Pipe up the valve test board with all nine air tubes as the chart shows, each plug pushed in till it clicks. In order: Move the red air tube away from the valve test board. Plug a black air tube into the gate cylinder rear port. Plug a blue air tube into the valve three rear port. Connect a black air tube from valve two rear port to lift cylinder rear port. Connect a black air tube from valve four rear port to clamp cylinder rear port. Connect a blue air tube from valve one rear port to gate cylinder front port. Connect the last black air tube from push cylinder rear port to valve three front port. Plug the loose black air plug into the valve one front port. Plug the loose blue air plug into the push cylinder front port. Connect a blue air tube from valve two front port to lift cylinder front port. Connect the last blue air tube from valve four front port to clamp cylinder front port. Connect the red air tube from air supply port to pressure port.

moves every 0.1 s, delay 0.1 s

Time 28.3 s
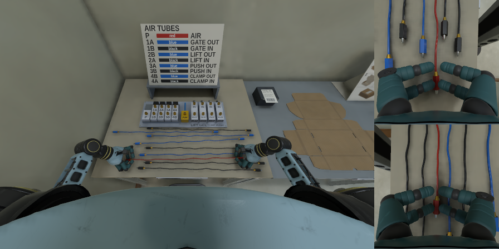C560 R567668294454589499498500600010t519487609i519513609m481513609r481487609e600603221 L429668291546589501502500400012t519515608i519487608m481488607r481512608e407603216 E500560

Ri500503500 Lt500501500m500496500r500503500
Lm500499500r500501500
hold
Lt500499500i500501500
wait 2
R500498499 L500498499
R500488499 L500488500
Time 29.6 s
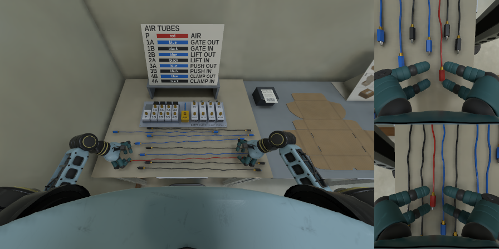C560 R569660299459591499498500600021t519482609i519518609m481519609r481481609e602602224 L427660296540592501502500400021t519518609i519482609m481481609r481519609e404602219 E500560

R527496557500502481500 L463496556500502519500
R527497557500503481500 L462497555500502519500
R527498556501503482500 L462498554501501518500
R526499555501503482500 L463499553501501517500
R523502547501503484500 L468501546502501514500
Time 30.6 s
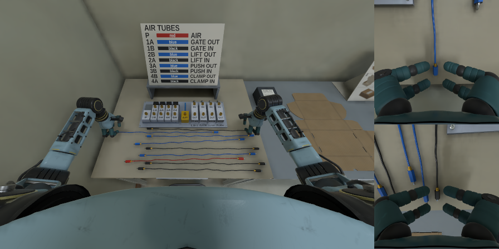C560 R588659335500600499503501600021t519482609i519518609m481519609r481481609e600601259 L401659331500600499498499400021t519518609i519482609m481481609r481519609e400599255 E500560

L501500499501500500500
hold
hold
hold
R499513500t500503500i500497500m500496500r500504500 L501514500500499500500t500497500i500503500m500504500r500497500
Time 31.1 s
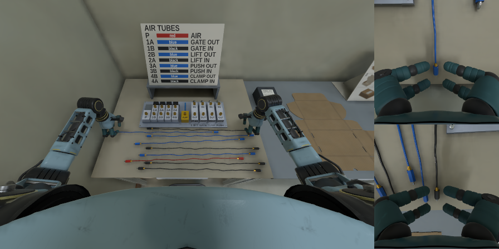C560 R588660335500600500503500600021t519482609i519518609m481519609r481481609e600601260 L401660331500600500498500400021t519518609i519482609m481481609r481519609e400600255 E500560

R498526500t500503498i500496498m500497498r500504498 L501527501t500498499i500503498m500503498r500496498
R498532500t500502500i500497500m500497500r500503500 L501533502500499500500t500497500i500503500m500503500r500497500
R499528500t500503499i500496498m500496498r500504498 L501527501t500497499i500504498m500504498r500496498
R500519500t500499501i500500501m500501501r500500501 L501519500t500500501i500499501m500500501r500500501
R500512499t500500501m500500501 L500512498t500500501i500500501m500500501r500500501
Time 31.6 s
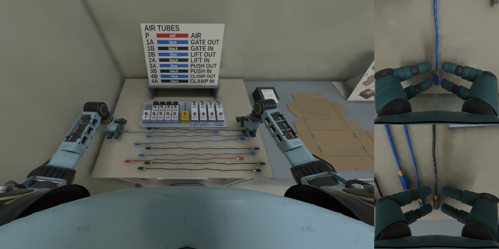C560 R587668336500600500503500600014t519485609i519515608m481515608r481485608e597603260 L401669332500600500499500400014t519515609i519485608m481485608r481515608e403601257 E500560

R500508498i500501501r500499501 L500508499
R500506499 L500506499
R500505499 L501504499
hold
hold
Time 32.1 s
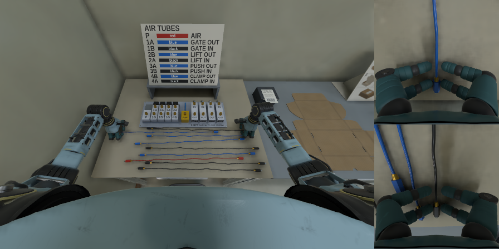C560 R587672336500600500503500600014t519485609i519515609m481515609r481486608e595603262 L401672333500600500499500400014t519515609i519485609m481485609r481515609e404602258 E500560

Rr500498502
hold
Lt500501501r500501501
R500501500500500499500 L500501500500499501500i500499501
R500498499500500497500r500498503 L501498500500499503500
R500496500500500496500 L501497500500500504500
Rt500499500r500498502 Lt500501501
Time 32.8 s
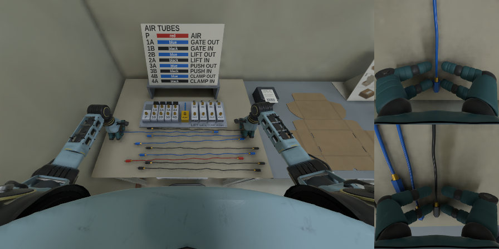C560 R587672336502600500503500600014t519485609i519515609m481515609r481485610e595603262 L401672333498600500500500400014t519515609i519485609m481485609r481515609e404602258 E500560

Rr500499500
R500498498r500501499 L500498498
hold
Rt500501500r500501499
Rt500505500i500495500m500495500r500506499 Lt500494500i500505500m500505500r500495500
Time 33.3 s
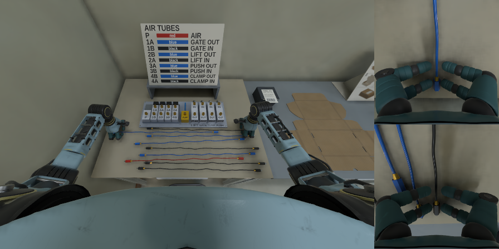C560 R587671336504600500503500600014t519484609i519515609m481515609r481484610e596603261 L401671332496600500500500400015t519516610i519485609m481485609r481515609e404602257 E500560

L499500499
Rt500505500i500495500m500495500r500505500 Lt500494499i500505499m500505500r500494499
Rt500505500i500495500m500495500r500505500 Lt500494499i500505499r500499499
Rt500505500i500495500m500501500r500500499 Lt500495500i500505500m500499500
Rt500505500i500495500m500501499r500499499 Lt500496500i500505500m500500499
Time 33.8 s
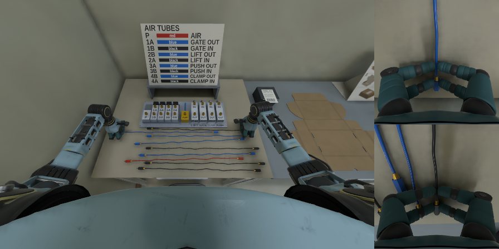C560 R587671336504600500503500600001t519492609i519509609m481510610r481490610e596603261 L401671332496600500500500400000t519507609i519491609m481489610r481512610e404602257 E500560

Rt500501499i500498499m500496498r500504498 Lt500495500i500505500
Rt500502498i500497497m500493497r500507497 Lt500494499i500506499
Rm500493497 Lt500498498i500502498
Ri500497497 Lt500496496i500507495m500505497r500495497
L500500499
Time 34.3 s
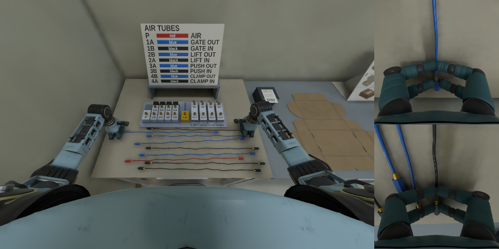C560 R587671336504600500503500600000t519493609i519507609m481510609r481490609e596603261 L401671332496600500500500400000t519505611i519492611m481488609r481512609e404602257 E500560

Lr500495498
Lm500504498
hold
hold
L500496499
L500491499
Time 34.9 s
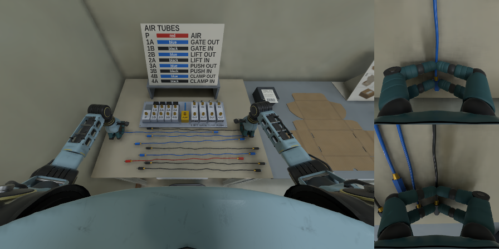C560 R587671336504600500503500600000t519493609i519507608m481510609r481490609e596603261 L401671332496600500500500400000t519505610i519492610m481489609r481510609e404602257 E500560

L500485499
L500483499
L500487499
hold
L500497499
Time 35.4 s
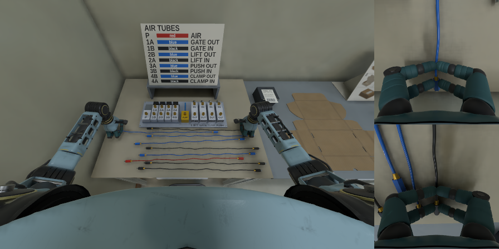C560 R587671336504600500503500600000t519493609i519507608m481510609r481490609e596603261 L401667332496600500500500400000t519505610i519492610m481489609r481510609e402601256 E500560

hold
hold
hold
R500495499 L500495499
R500489499 L500488500500499500500
R499478500500502502500t500502498r500506496 L502477500500496498500
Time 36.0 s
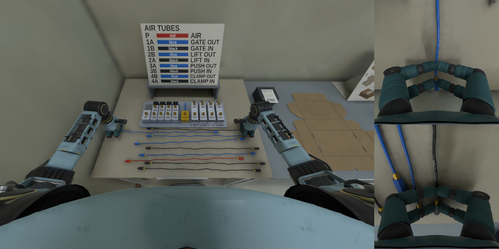C560 R587671336504600500503500600000t519493609i519507608m481510609r481490610e596603261 L401665332496600500500500400000t519505610i519492610m481489609r481510609e402601256 E500560

R496469500501505505500t500503498i500496497m500493496r500507496 L505469501500493496500
R490461502501511508500i500495497 L511464503501487493500
R483458504501515511500t500503498m500492495r500508495 L516463506501483492500
R479460506502518512500t500504497i500494496r500509494 L522468509501479491500
R477466507502519513500m500491494 L525474511501478491500
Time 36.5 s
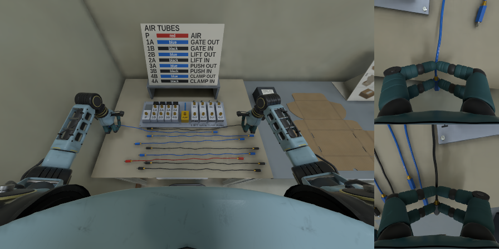C560 R583657337495600501516499599000t519494609i519506608m481509610r481491610e598602260 L405652334504600501515501401000t519505610i519492610m481489609r481510609e401600256 E500560

R476473508503519513500i500493495m500490493r500510493 L527481512502478490500
R476477509504519513500t500505496 L528484513504478490500
R476480510505519513500i500492494m500489492r500511492 L529488514504479490500
R477483510506519513500 L530490515505479490500
R477486510507518514500t500506495i500491493m500488491r500512491 L531493516506480489500
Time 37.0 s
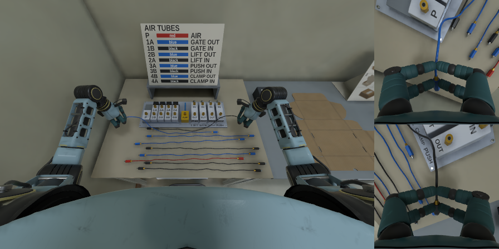C560 R573646341478597510542500591000t519494609i519506608m481509610r481491610e594605260 L416645340516598508546500411000t519505610i519492610m481489609r481510609e407603259 E500560

R476488511508517514500m500487490r500513490 L531494516508480489500
R476490511509517514500t500507495i500490492 L532496516509481489500
R476491512510516513500t500507494m500486489r500514489 L532496516511482488500
R476493512512516513500i500489491 L532497516512483487500
R477494513513515513500t500508494i500488490m500485488r500515488 L531497516513484487500
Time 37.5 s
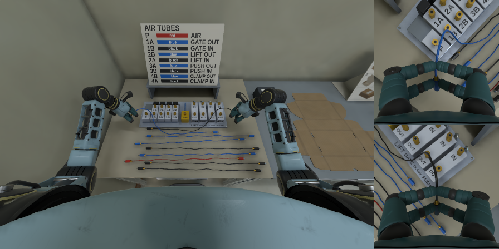C560 R563641347464589529563500577000t519494608i519506608m481509610r481491610e587609257 L430643347527593526569500427000t519505610i519492610m481489609r481510609e415608259 E500560

R477495513514514513500 L530498516514485487500
R477496513514513513500t500508493i500488489m500484487r500516487 L530498516516486488500
R476497514515512513500t500509493i500487489m500484486r500516486 L529499515517488488500
R477498514516512513500t500509492i500487488 L529499514518489488500
R477499515517511513500i500486488m500483485r500517485 L528498513519490488500
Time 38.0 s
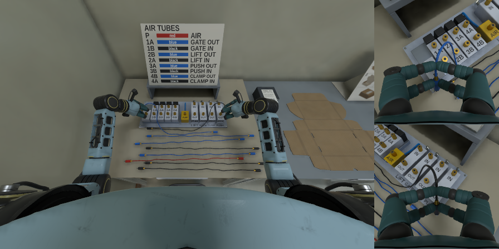C560 R552639353457574552577500564000t519494608i519506608m481509610r481491610e578614250 L443642355535579550582500443000t519505610i519492610m481490609r481510609e425613253 E500560

R477500515518511513500i500486487 L527498512520491488500
R477500515519510512500t500510492i500485487m500482484r500518484 L526498511521492488500
R477500515519510511500t500510491i500485486m500482483r500518483 L526498510521492489500
R477500515519509510500 L525497510521492489500
R476500516519509510500 L525497509521492490500t500495496i500507495m500505497r500496497
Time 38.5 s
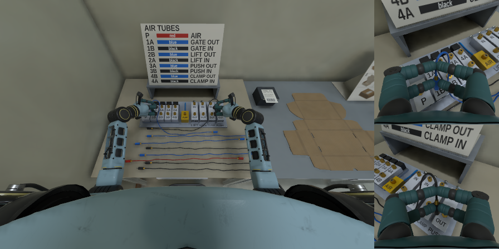C560 R543639361455549575586500551000t519494608i519506608m481509610r481491610e567617244 L454640361539555574589500454000t519505610i519492610m481490609r481510609e436617245 E500560

R476500516520510510500 L524497508522492491500i500508494r500495496
R476500516519511509500 L524496508522491491500t500494496m500506496r500494496
R477499516519513508500 L523495507522490492500i500509494m500507496
R478498516518515506500 L523494507521489493500t500494495i500510493m500507495r500493495
R479498516516517505500 L522495507519487494500t500493495m500508495
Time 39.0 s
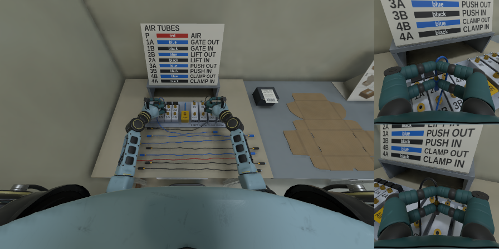C560 R533638369463521591593500538000t519494608i519506608m481509610r481491609e560617243 L464638366534525591594500465000t519505610i519493610m481490609r481510609e444618240 E500560

R482500515513519503500 L520497508517484495500t500493494i500511492m500508494r500492494
R485503516510520502500e506495529 L517502509514481497500i500511491m500509494e481497523
R488504517509521501500 L514506510511479498500t500492494i500512491r500491494e499497526
R491506517507518501500 L511508512507481499500i500512490m500510493r500491493e515497526
R494508515505515500500 L508509512504485500500t500492493m500510492r500490492e521497524
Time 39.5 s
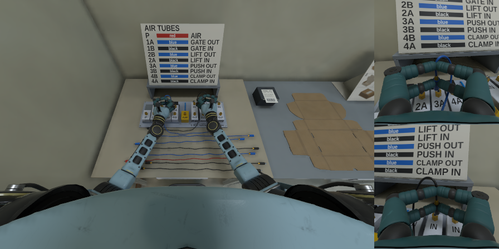C560 R527638376489503599599500511000t519494608i519506608m481509610r481491609e562616252 L471638371511503599599500489000t519505610i519493610m481490609r481509608e438617245 E500560

R497506510 L505506509502491500500t500491493i500513489m500511492e516497517
R498503505 Lm500511491r500489491
Lt500491492i500514488m500512491
Lt500490492i500515488m500513490r500488490
Li500515487r500487490
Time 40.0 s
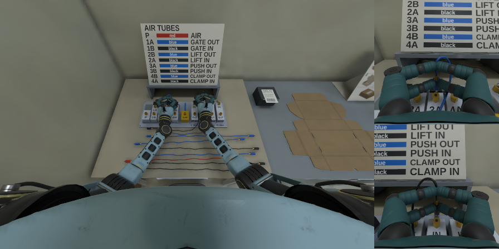C560 R526640380499500600600500501000t519494608i519506608m481509610r481491610e557614259 L472640373500500600600500500000t519505610i519493610m481490609r481509608e443616251 E500560

Lt500490491i500516486m500514489r500487489
R500501499 L500501499t500489491
R500505498 L500504499t500489490i500517485m500515488r500486488
R500509497 L499508499m500515487r500485487
R500510498 L499509499i500517484
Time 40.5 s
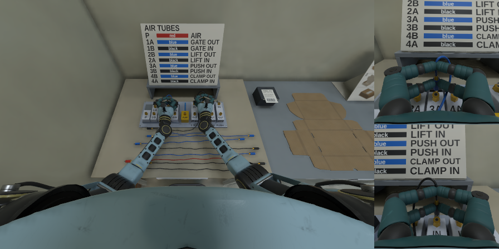C560 R526641380499500600600500501000t519494608i519506608m481509610r481491610e557614260 L472641373500500600600500500000t519505610i519493610m481490609r481509608e443616252 E500560

R500509499 L499509499t500488489i500518483m500516486r500484486
R500508499 L499509498
R500508498 L500508499
hold
L500505499m500516485
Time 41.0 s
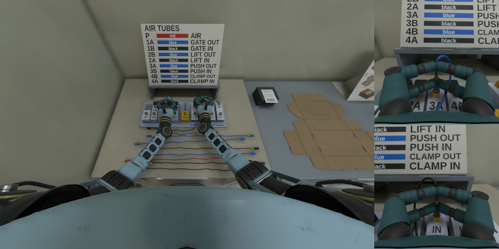C560 R526644380499499600600500501000t519494608i519506608m481509610r481491610e557613262 L472644374500499600600500500000t519505610i519493610m481490609r481509609e442616255 E500560

hold
hold
R500509501 L500508500
R500513502 L500512501
R500515502 L500515501
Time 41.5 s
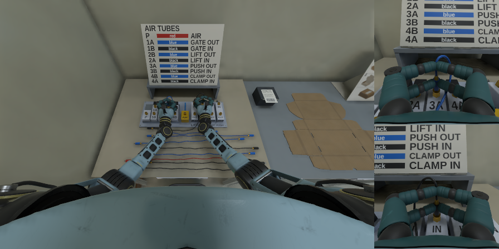C560 R525645381499499600600500501000t519494608i519506608m481509610r481491610e557613264 L472645375500499600600500500000t519505610i519493610m481491609r481509608e443615256 E500560

R500515502 L500516502
L499512501
R500513501 L500512500
hold
hold
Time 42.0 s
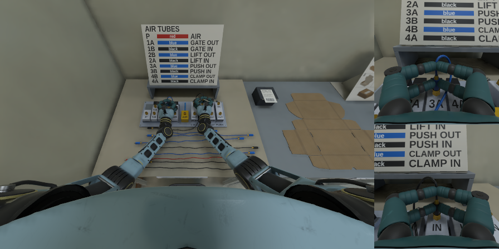C560 R525646382499499600600500501000t519494608i519506608m481509610r481491610e556612268 L472646376500499600600500500000t519505610i519493610m481490609r481509609e443615260 E500560

hold
Lr500484485
hold
hold
R500512501
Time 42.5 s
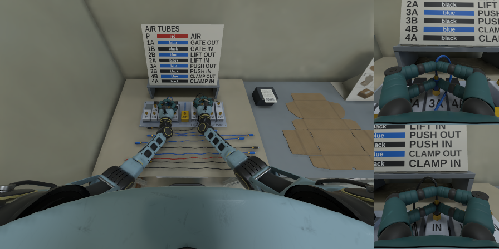C560 R525646382499499600600500501000t519494608i519506608m481509610r481491610e556612268 L472646376500499600600500500000t519505610i519493610m481490609r481509609e443615260 E500560

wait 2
R500508501t500508493i500488489m500484486r500516486 L500508500t500490491i500515486m500514488r500486488
R500503501t500499497i500498495m500494493r500506493 L500502500t500500495i500505493m500505494r500496494
R500500501t500490500i500509500m500506498r500494498 L500500500t500509498i500492498m500494499r500506499
Rt500489502i500513502m500509500r500490500 Lt500510500i500488500m500491501r500509501
R500497493t500490503i500512503m500510501r500489501 L499497492t500512502i500488502m500490502r500510502
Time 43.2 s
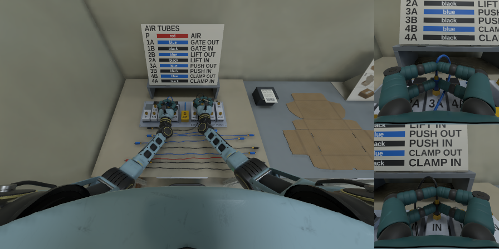C560 R525646381499501600600500501000t519491606i519507606m481510608r481490608e556612265 L472646375500500600600500500000t519507607i519493607m481489608r481510608e443615257 E500560

R501495479501498500500r500493501 L499494477500502500500t500507501m500494501r500506501
R503493468499493500500m500503500r500498500 L497491465498507500500m500498500
R506490463497486500500m500500501 L495487460496513500500t500501500i500499500
R510489464495481499500m500499500 L492486464495518501500
R514490464493478499500 L491487470494521502500
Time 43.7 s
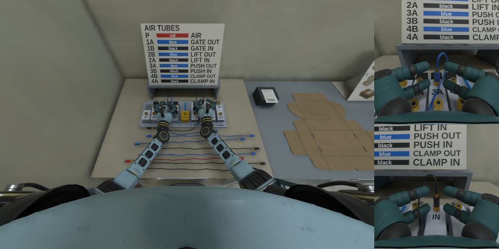C560 R526645373493502600600500507021t519481609i519518609m481519609r481481609e561616253 L471644366506503600600500494021t519519609i519481609m481481609r481519609e438617245 E500560

R515489465490478498500 L490489475493522502500
R517488464488480497500 L489490478492522502500
R521488463486483495500 L489490479491522503500e482495481
R525491461483486492500 L489491480490521504500e490496484
R529494463480489490500 L489492480489520506500e490496488
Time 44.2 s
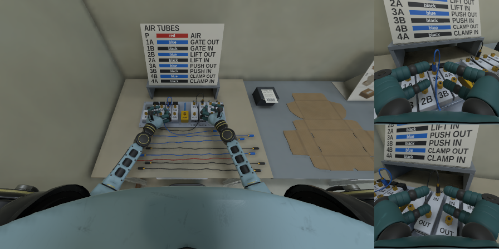C560 R531640358465517592593501536021t519481609i519519609m481519609r481481609e564617233 L468640354535515592593500464021t519519609i519481609m481481609r481519609e425615233 E500560

R530496467478492490500 L491493480487519508500
R530497471478493490500 L492495480486518509500
R529496473479493489500 L492496480486517510500
R529496474480492488500 L492498480486515511500
R529496476480491488500 L493498479486514512500
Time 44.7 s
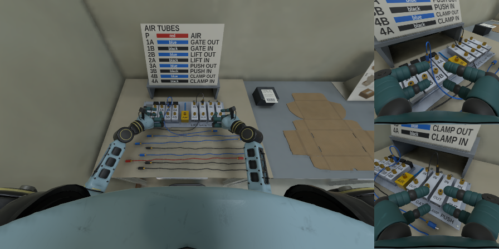C560 R543639344458547577588500548021t519481609i519519609m481519609r481481609e562616225 L465638346556535576580500441021t519519609i519481609m481481609r481519609e418613230 E500560

R529497477481490488500 L494498479485514513500
R530499479481489488500 L495499479485513514500
R530499480483488488500 L495500479486513515500
R530501481483487488500 L495502479487513515500
R530501482485486487500 L495502479487513516500
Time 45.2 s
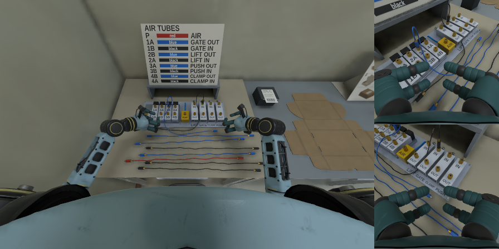C560 R555639334459573555580499560021t519481609i519519609m481519609r481481609e575616229 L462638337560559555567500426021t519519609i519481609m481481609r481519609e408608233 E500560

R530503482485484487500 L496503479487512516500
R529504483487484487500e528491518 L496503479488512517500
R529505483487483487500 L496504479489512517500
R528506483489483487500 L495505479489513518500
R528507483490482486500 L495507479489513518500
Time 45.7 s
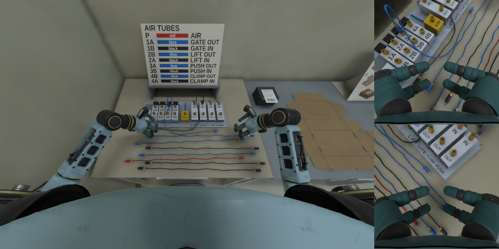C560 R567640327464588531565499576021t519481609i519519609m481519609r481481609e588612236 L460640328551579533553501415021t519519609i519481609m481481609r481519609e402604240 E500560

R527508483491481486500 L495508480490513518500
R526510483492481486500 L496509480491514518500
R525511482493481487500 L495510480493514518500
R524513482494481487500 L495511480493514518500
R524514481495480487500 L495513480494514518500
